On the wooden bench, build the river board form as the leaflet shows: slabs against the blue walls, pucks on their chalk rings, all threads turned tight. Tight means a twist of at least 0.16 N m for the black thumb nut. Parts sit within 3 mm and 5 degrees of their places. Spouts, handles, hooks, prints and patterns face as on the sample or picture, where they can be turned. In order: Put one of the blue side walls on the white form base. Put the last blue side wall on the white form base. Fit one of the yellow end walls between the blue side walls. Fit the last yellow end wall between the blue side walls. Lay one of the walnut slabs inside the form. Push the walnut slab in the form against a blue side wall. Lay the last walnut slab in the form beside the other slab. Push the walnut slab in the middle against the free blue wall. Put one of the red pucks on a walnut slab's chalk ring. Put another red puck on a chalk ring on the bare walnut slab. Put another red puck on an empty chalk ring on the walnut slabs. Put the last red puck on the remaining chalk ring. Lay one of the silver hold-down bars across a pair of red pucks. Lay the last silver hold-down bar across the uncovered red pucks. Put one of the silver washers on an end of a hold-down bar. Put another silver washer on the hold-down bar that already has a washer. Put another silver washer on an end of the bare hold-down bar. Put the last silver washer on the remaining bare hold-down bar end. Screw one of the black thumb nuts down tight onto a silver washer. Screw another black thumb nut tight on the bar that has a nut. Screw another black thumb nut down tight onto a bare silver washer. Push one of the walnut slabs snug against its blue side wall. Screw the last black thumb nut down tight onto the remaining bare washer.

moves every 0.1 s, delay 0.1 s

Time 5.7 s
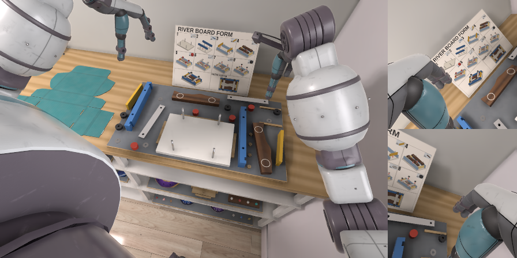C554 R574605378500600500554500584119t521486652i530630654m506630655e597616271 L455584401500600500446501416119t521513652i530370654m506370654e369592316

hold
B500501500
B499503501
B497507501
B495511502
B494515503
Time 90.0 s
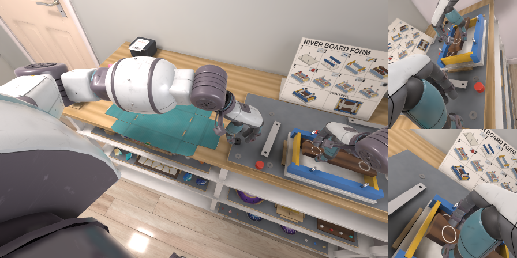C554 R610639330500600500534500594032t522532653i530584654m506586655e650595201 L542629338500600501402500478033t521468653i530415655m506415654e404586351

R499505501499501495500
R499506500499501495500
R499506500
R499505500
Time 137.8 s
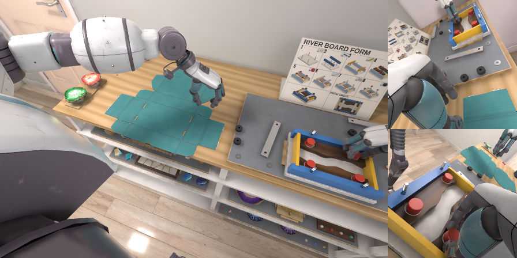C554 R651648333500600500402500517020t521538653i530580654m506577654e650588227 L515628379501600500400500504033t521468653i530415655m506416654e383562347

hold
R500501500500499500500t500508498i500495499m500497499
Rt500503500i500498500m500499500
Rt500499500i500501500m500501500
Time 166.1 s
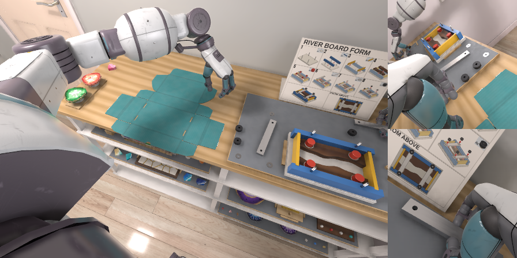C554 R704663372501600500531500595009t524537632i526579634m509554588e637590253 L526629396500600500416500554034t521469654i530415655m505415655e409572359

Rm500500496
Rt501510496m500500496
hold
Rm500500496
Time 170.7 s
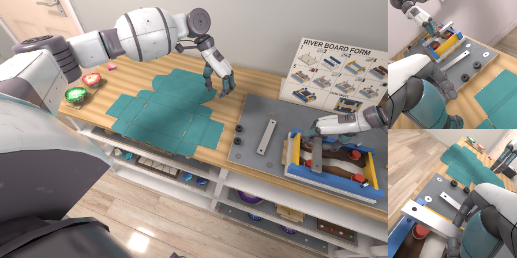C554 R611641337500600500407500536010t524537633i526579635m509556578e644600223 L526629396500600500416500554034t521469654i530415655m505415655e409572359

R501503501
R500505501
R499506500
R499506499
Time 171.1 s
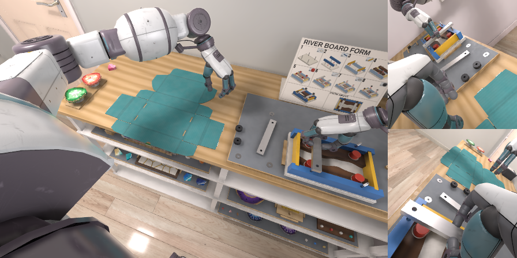C554 R611642337497600499406498535010t524537633i526579635m509556578e643601223 L526629396500600500416500554034t521469654i530415655m505415655e409572359

R500506500
R501505500
R500505500
R500506500
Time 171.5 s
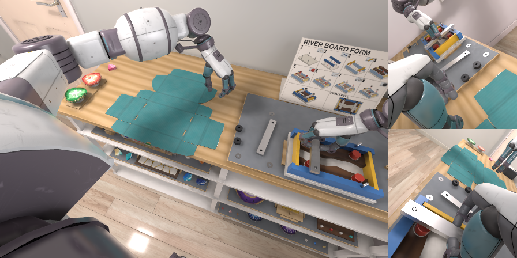C554 R611645337497600499406498535010t524537633i526579635m509556578e642602223 L526629396500600500416500554034t521469654i530415655m505415655e409572359

R500506500
R500506500
R499505500t501510497i502489495
R499506500
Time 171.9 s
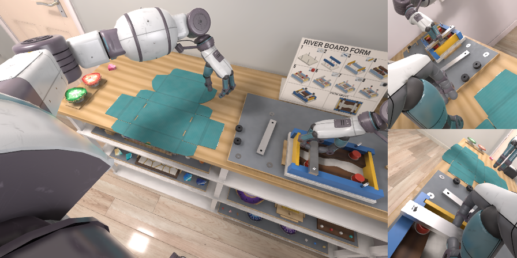C554 R611647337497600499406498535010t524537633i526579635m509556578e642603223 L526629396500600500416500554034t521469654i530415655m505415655e409572359

R500504500
R500502500
hold
hold
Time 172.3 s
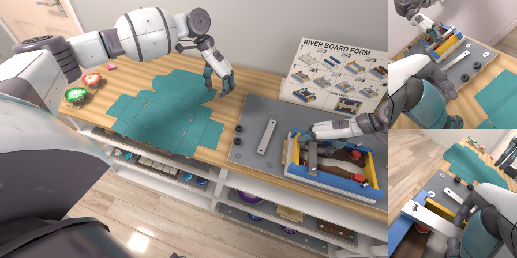C554 R611649337497600499406498535010t524537633i526579635m509556578e642604223 L526629396500600500416500554034t521469654i530415655m505415655e409572359

Rt501506498i501493497
Rt500501500i500499500
Rt500499500i500501500
R500499500
R500494500t500499500i500501500
R500489500t500499500i500501500
R500486500t500495500i499504500
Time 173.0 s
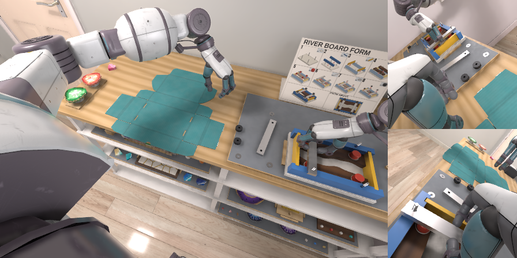C554 R611648337497600499406498535013t524535633i526581635m509556578e642603223 L526629396500600500416500554034t521469654i530415655m505415655e409573359

R499488501t500494501i499506500m500499506
R492492506500501500500t500496500m500499507
R484497512500503500500t500498500m500500507e498500509
R472500520501504499500i500501500m500500507
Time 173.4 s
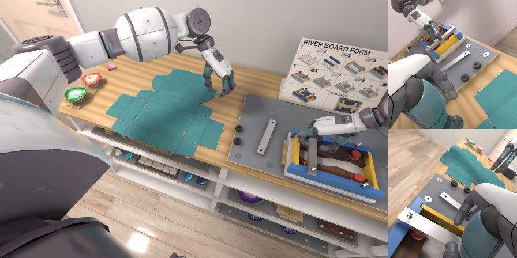C554 R609643339497600499407498536021t524530633i525586635m509555584e642602224 L526629396500600500416500554034t521469654i530415655m505415655e409572360

R465500526501505499500m500500507
R458500530501505499500m500499506
R458502531500506499500
R460512529501506499500
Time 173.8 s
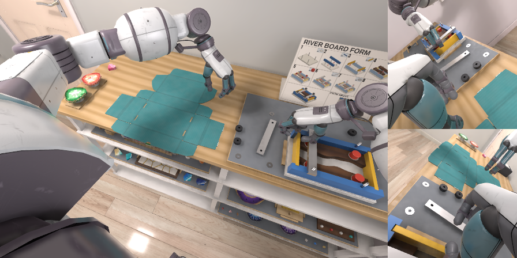C554 R594644349498600500409499542021t524529633i525587635m509554592e638604232 L526629396500600500416500554034t521469654i530415655m505415655e409572359

R465521525501505499500
R473529519501504499500
R481529514
R489525508
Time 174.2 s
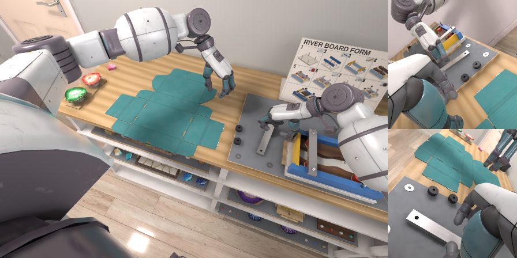C554 R582652358500600499412500548021t524529633i525587635m509554593e630609241 L526629396500600500416500554034t521469654i530415655m505415655e409572359

R495517503501501500500
R499509500
hold
hold
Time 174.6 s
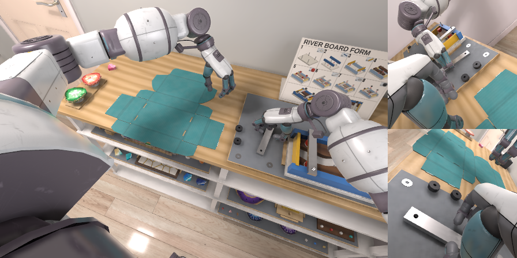C554 R579658360500600500413500549021t524529633i525587635m509554593e627612242 L526629396500600500416500554034t521469654i530415655m505415655e409572359

hold
R501506501t500501500
R501511501
R500514501
R500511500
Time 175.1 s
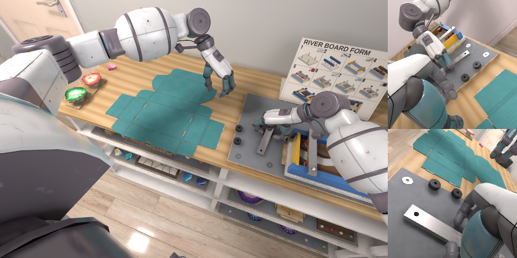C554 R580660360500600500413500549021t524530633i525587635m509554593e627613242 L526629396500600500416500554034t521469654i530415655m505415655e409572359

R500506500
hold
hold
hold
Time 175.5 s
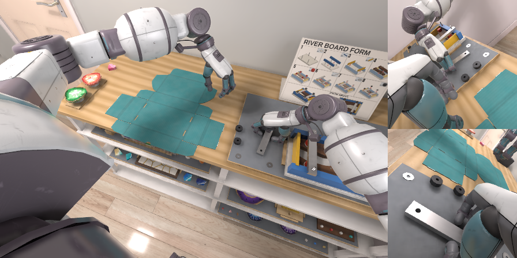C554 R580663360500600500413500549020t524530633i525587635m509554593e626614242 L526629396500600500416500554034t521469654i530415655m505415655e409572359

hold
Rt500503500i500497501
Rt500505500i500496501
Ri500496501
Ri501495500
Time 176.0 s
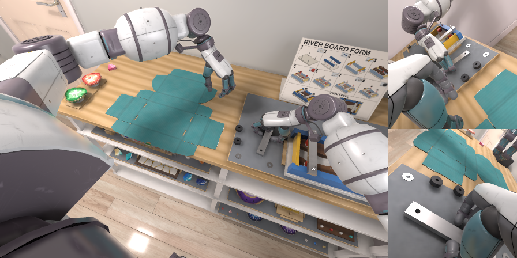C554 R579663360500600501413499549016t524533633i525585635m509554593e626614242 L526629396500600500416500554034t521469654i530415655m505415655e409572359

Rt500497500i501495500
Ri501495500
Ri500495500
Ri500495500
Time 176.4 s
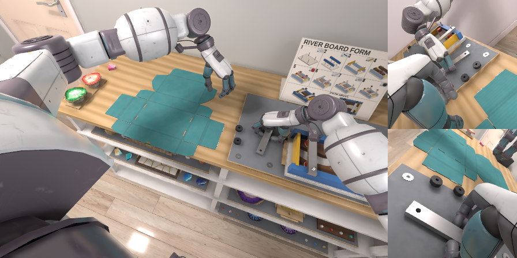C554 R579663360500600500413499549016t524532633i526581635m509554593e626614242 L526629396500600500416500554034t521469654i530415655m505415655e409572359

Rt500501500i500499500
Rt501506498i501497498m500500498
Rt501511497i502492497m500499496
Rt501513496i502489496
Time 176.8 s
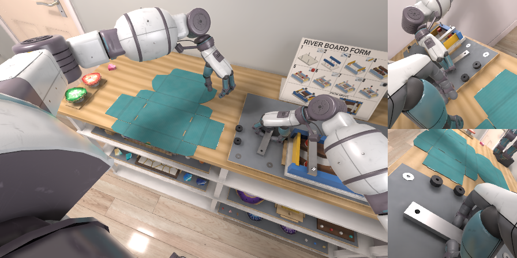C554 R579663360500600500413500549012t524534633i527578634m509554592e626614242 L526629396500600500416500554034t521469654i530415655m505415655e409572359

R500501500m500500496
R500502500t501511496i502489495m500500496
R500503500t501511496i502488495m500500496
Rm500500496
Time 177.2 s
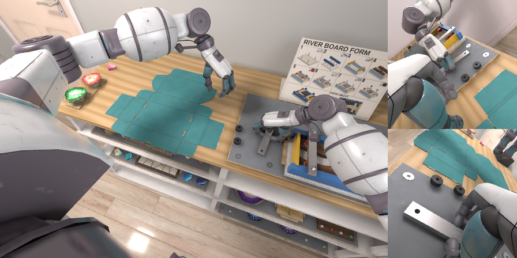C554 R580663360500600501413500549010t525536633i527577634m509554586e626614242 L526629396500600500416500554034t521469654i530415655m505415655e409572359

Rt501511496m500500496
hold
Rm500500497
hold
Rm500501498
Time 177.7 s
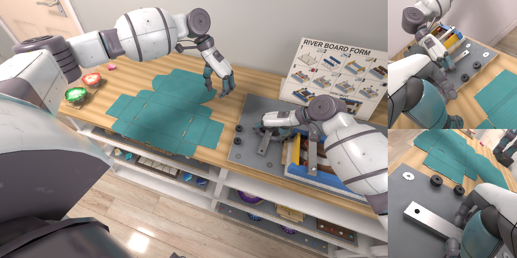C554 R580663360500600501413499549010t525536633i527577634m509554581e626614242 L526629396500600500416500554034t521469654i530415655m505415655e409573359

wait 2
R500497500m500501499
R500493500
R500486500
R501479499500499499500
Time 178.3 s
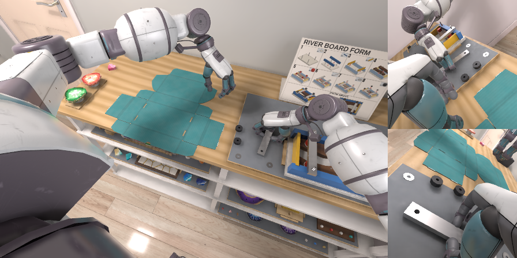C554 R579662360500600500413500549010t525536633i527577635m509555579e626614242 L526629396500600500416500554034t521469654i530415655m505415655e409572359

R507472495
R516468491
R529465485499499500500
R537466479499497501500
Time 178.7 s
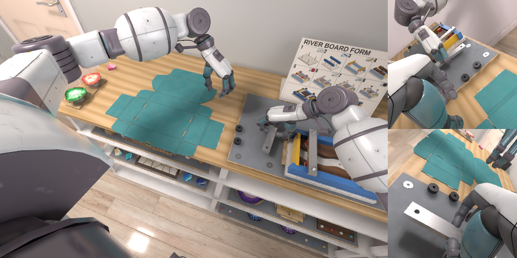C554 R583652358501600500412501548010t525536633i527577635m509556579e630610241 L526629396500600500416500554034t521469654i530415655m505415655e409572359

R544472474500497501500
R547479472500497500500
R550488471499497500500
R551495472499497500500
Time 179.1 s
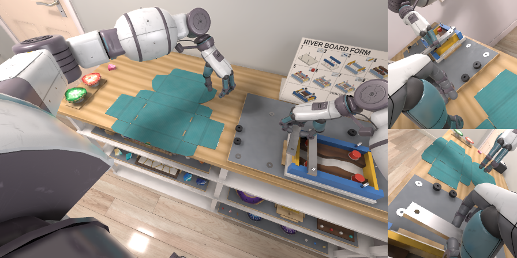C554 R599641349501600501411500545010t525536633i527577635m509556579e638604232 L526629396500600500416500554034t521469654i530415655m505415655e409572359

R551500471499497500500
R551500471499497500500e515487474
R551500471499496500500e514486475
R551500471499497500500e512486477
